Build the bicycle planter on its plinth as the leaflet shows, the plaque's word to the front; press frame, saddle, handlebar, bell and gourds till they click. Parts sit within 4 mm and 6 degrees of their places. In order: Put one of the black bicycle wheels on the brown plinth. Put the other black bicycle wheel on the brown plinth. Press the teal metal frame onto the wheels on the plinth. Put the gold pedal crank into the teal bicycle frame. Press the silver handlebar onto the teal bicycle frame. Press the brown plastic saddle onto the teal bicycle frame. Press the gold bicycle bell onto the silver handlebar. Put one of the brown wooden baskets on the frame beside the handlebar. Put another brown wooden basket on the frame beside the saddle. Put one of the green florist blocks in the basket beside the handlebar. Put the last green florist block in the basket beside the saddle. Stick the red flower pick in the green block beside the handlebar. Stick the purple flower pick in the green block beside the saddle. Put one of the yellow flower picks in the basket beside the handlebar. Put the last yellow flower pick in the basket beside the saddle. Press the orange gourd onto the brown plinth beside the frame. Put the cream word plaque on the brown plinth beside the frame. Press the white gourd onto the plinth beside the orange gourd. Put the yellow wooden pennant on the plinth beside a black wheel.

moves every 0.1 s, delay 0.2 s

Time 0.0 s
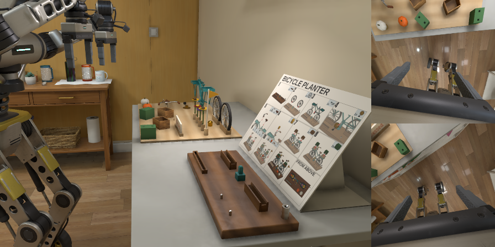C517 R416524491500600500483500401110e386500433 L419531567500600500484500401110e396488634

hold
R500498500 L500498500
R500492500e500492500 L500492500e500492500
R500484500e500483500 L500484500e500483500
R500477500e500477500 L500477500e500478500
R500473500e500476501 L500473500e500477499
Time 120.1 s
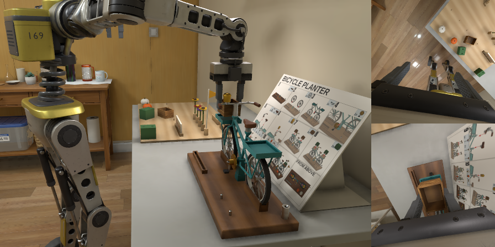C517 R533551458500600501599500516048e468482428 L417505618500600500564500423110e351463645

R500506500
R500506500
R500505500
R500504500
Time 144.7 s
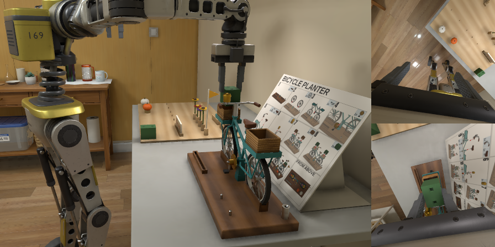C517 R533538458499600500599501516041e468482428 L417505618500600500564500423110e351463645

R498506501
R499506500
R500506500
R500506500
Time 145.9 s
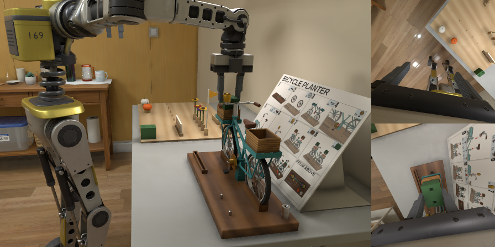C517 R533545458499600501599501516041e468482428 L417505618500600500564500423110e351463645

R500506500
R500506500
R500506500
R500506500
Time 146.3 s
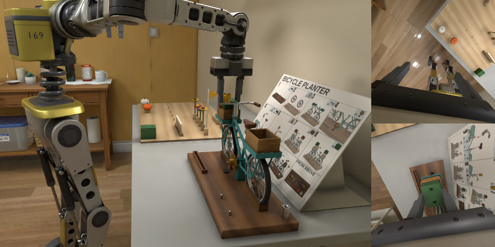C517 R533547458499600501599501516041e468482428 L417505618500600500564500423110e351463645

hold
R500501500
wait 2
R500501500500500500525
hold
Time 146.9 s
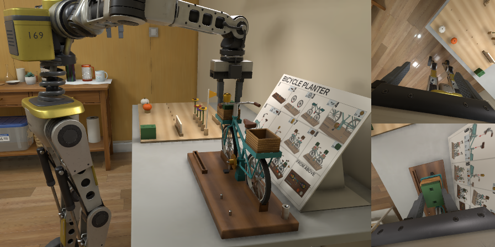C517 R533549458499600501599501516041e468482429 L417505618500600500564500423110e351463645

hold
hold
R500497500
R500491500
R500483500
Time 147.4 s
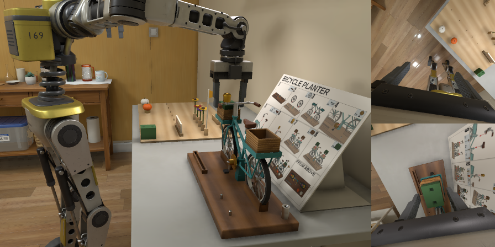C517 R532549458499600501599501516066e468482429 L417505618500600500564500423110e351463645

R501475500
R501471499
R500472499
R500478500
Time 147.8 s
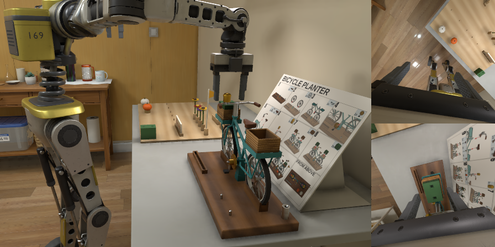C517 R533542458499600501599501516066e468482428 L417505618500600500564500423110e351463645

R500489500
hold
hold
R492503507499506500520
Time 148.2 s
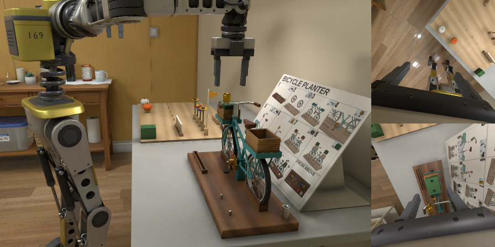C517 R533533458499600501599501516066e468481428 L417505618500600500564500423110e351463645

R484507515498512500500
R478509520498516499500
R476511522498517500500
R475511522497518500500
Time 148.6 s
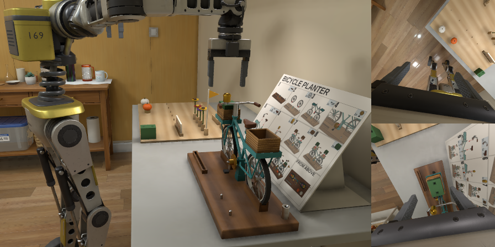C517 R530535461499600500600501507086e467481427 L417505618500600500564500423110e351463645

R475511523497519501500
R475511523497519501500
R475512523497518501500
R474514523498518501500
